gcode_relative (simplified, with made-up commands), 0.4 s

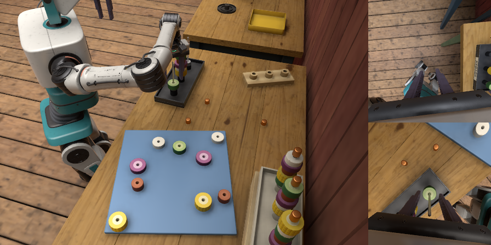R 446 -199 101, 0 1 -100, -100 7 0, 61. L 283 193 239, 1 0 -100, 79 -62 1, 40. Base. Camera 76 -1103 870, 29 62 -73, 91 -42 0

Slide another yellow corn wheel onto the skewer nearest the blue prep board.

T1 G91 G1 X-7.3 Y-9.1 Z87.6 A-0.4 B0.1 C0.0 S65.8
